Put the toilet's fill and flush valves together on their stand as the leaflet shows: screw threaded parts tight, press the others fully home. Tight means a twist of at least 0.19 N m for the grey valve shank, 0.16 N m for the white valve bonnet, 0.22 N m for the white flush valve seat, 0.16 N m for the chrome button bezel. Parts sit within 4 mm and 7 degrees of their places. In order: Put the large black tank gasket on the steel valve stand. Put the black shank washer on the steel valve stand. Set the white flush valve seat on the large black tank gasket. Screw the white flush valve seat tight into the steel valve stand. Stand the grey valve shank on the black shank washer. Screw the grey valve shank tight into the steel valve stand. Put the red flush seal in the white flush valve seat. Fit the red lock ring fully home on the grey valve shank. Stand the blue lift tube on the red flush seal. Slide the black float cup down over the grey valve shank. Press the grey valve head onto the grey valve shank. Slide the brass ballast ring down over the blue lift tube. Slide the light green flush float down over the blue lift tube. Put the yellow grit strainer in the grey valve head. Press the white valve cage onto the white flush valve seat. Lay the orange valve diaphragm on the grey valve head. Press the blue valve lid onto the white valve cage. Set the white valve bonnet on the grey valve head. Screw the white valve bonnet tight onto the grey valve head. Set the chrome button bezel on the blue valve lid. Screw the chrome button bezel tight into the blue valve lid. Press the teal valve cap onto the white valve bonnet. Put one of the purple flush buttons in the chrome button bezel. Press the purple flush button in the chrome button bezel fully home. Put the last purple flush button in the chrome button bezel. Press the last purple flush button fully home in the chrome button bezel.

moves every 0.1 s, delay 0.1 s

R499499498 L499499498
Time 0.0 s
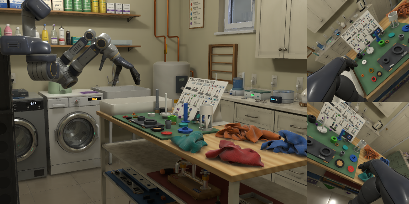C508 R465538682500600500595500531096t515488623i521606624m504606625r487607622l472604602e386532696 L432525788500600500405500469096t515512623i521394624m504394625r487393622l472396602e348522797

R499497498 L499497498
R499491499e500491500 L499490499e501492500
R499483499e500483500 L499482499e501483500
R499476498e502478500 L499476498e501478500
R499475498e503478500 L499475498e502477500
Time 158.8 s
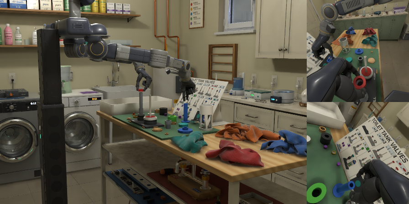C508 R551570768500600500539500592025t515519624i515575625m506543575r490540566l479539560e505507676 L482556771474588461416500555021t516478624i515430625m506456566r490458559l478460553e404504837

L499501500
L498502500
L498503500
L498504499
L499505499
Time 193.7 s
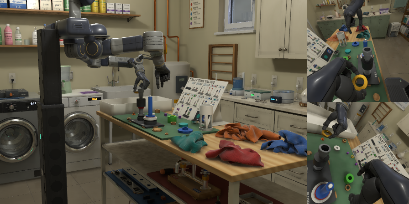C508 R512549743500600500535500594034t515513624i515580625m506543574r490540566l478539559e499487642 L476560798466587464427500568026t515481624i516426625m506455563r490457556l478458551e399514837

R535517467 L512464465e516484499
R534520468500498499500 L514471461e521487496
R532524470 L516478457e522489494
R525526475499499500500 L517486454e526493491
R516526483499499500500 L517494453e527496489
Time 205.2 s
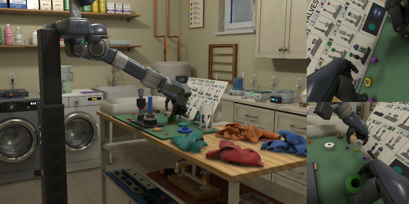C508 R530598764457588518539500592033t515513624i515578625m506544571r490540563l479539557e497531673 L534595814501597526400499505040t516491624i515416626m506456574r490460566l478461560e438509815

Rt501513499m500500497l500500498
R498496500m500500497r500500497l500500498
R498481499
R496465497i501488498m500500497r500501497l500501498e508483486
R491454494e509478478
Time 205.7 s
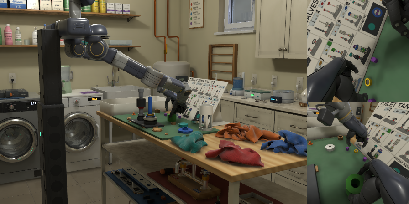C508 R530593764457588518539500592033t515513625i515578626m506544566r490540559l479540554e497530671 L534595814501597526400499505040t516491624i515416626m506456574r490460566l478461560e438509815

R485451491e507477474
R480451488t501512498m500501498r500501498l500501498e505477472
R476453486e502478471
R473457484e500477471
R471459482r499502499e498476471
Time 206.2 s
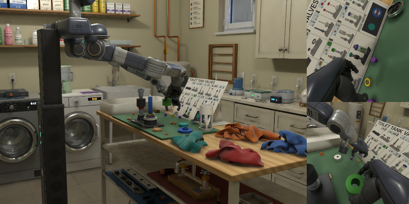C508 R521568758457589518540500592033t515513624i515578625m506545563r490541556l478542551e500517656 L534595814501597526400499505040t516491624i515416626m506456574r490460566l478461560e438509815

R469461481e496478472
R466463480e494479473
R463467478e491480472
R463475478e489486474
R472494483e490497481
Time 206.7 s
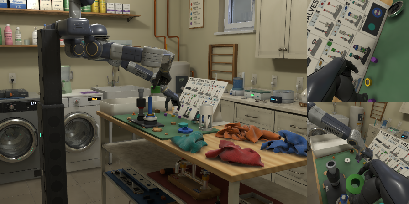C508 R503549747457589518540500592033t515513624i515578625m506545563r490543556l478542551e497504639 L534595814501597526400499505040t516491624i515416626m506456574r490460566l478461560e438509815

R483511490e493507489
R492512496e497507496
R497505500e500503500
hold
hold
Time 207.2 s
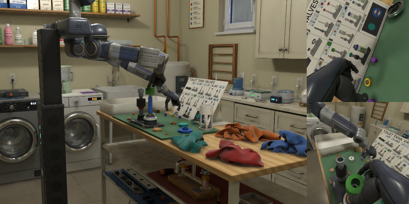C508 R497551743457588518539500592033t515513624i515578625m506545563r490543556l478542551e494505633 L534595814501597526400499505040t516491624i515416626m506456574r490460566l478461560e438510814

hold
R499501500
R500504500
R500506500
R500506500
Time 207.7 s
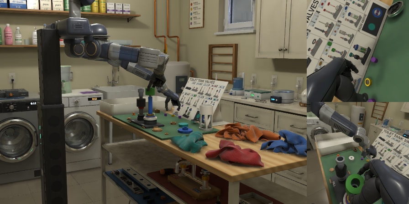C508 R497552743457588518539500592033t515513624i515578625m506545563r490543556l478542551e494505633 L534595814501597526400499505040t516491624i515416626m506456574r490460566l478461560e438509815

R499505500
R498505500
R498505500
R499505500
R499505500
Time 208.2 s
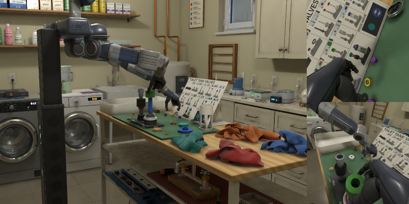C508 R497556743457588518539500592033t515513624i515578625m506545563r490543556l478542551e493507633 L534595814501597526400499505040t516491624i515416626m506456574r490460566l478461560e438509815

R499504500
hold
hold
hold
R498519500e499510502
R499538500e497521504
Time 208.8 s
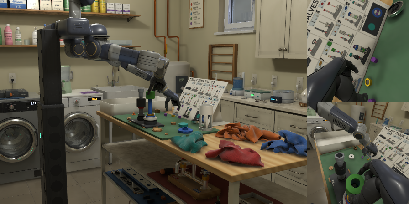C508 R497557743457588518539500592033t515513624i515578625m506545563r490543556l478542551e493508633 L534595814501597526400499505040t516491624i515416626m506456574r490460566l478461560e438509815

R499546500e496526506
R499544500t502513499e495525506
R498532500e496518505
R498518500e498510503
R498507500
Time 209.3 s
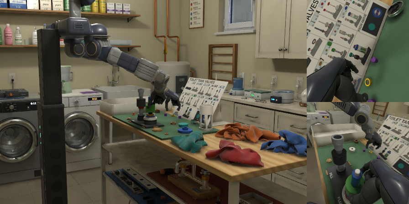C508 R497578744456588518539500592033t516513624i515578625m506545563r490543556l478542551e491520635 L534595814501597526400499505040t516491624i515416626m506456574r490460566l478461560e438509814

hold
R499499500
hold
Lt500496500i500504500
Lt500495500i500505500
hold
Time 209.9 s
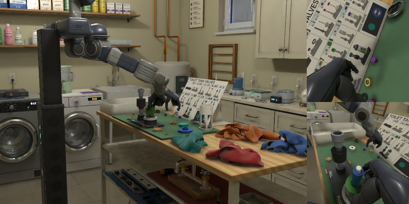C508 R497580744457588518539500592033t516513624i515578625m506545563r490543556l478542551e491521636 L534595814501597526400499505037t516489624i515418626m506456574r490460566l478461560e438509815

Lt500496500i500505500
Lt499496500i500505500
hold
Rt500512499 Lt500496500
Li500505499
Li499500500
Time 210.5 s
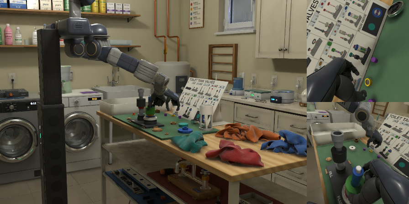C508 R497580744457588518539500592033t516513624i515578625m506545563r490543556l478542551e491521636 L534595814501597526400499505027t515482624i515425626m506456574r490460566l478461560e438509815

Li500499500
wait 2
Rt500506500i500494500 L499512499t500495500i500505500
Rt501500500i500499500 L499523499
R499499500t500499500i500502500 L498521498
R499496500t500497500i500503500 L498512500t500496499i500504499
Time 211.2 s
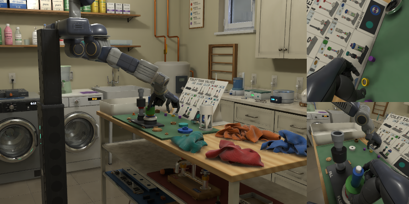C508 R497580744457588518539500592034t515512624i515579625m506545563r490543556l478542551e491521636 L534600814501597525400499505021t515478624i515429626m506456574r490460566l478461560e438513812

R499485500t500496500i500504500 L498505500t500499500i500501500
R499477500t500493500i500508500m500499503r500499502l500499501 Lt500497499i500505499
R498483500m500500506r501497503l501497503 Lt500493499i501508499m500500497r500500497l501499498
R498493500t499497500i500505500m500500506r500498506l501498505 Lt500501500i500499500m500500501r500499500l501500500
Rm500500506r500499504 Lm500500501r500500501
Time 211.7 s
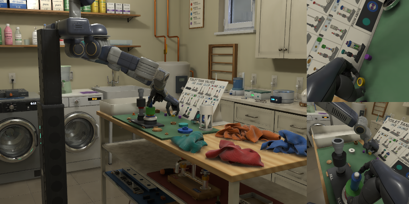C508 R497574744457588518539500592045t516505624i515587625m506544566r490542557l478540552e492517635 L534603814501597526400499505013t515473623i516434625m506456573r490460565l478461559e439516811

Rm500499505r500500503l500500502
Rm500499504r500500502l500501503
Rr500500502
Rr500500502
R498500500m500500501r500500502l500500501
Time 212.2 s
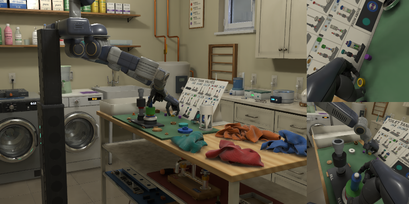C508 R497573744457588518539500592046t515505624i515588625m506543573r490540563l478540557e492517635 L534604814501597526400499505018t515476624i515431625m506456574r490460566l479461560e439516811

Rr500500502
Rr500500502l500499501
hold
hold
Rl501500501 Lt500496500i500504500
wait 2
Lt500497500i500504500
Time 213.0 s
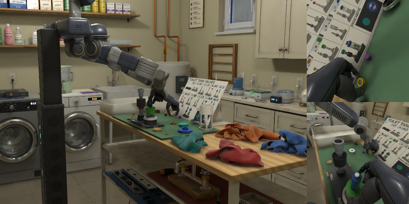C508 R497573744457588518539500592046t515505624i515588625m506543574r490540566l479539560e491517635 L534603814501597526400499505012t515472624i516434625m506456574r490460566l479461560e439516811

Lt500497500i500504500
Li500504500
Lt500499500i500502500
Lt500495499i500506498m500500498r500499498l500499498
Lt500493498i501508497m500500497r500500497l500500497
Li501507498m500500497
Lt501491498i501507498m500500497r500500497l501500497
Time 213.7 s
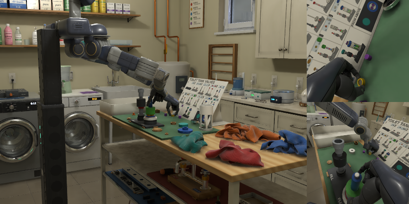C508 R497573744457588518539500592046t515505624i515588625m506543574r490540566l479539560e491517635 L534603814501597526400499505010t515471624i515438625m506456572r490460564l479461557e439516811

Lm500500497r500500497
Lm500500497l501499498
Lm500500497r500500497l500500498
hold
R503492499500500499500t500491500i500509500 L498491497m500500497r500499497l500500498
R511480496500500498500t500488500i500512500e504487499 L496475493e498478509
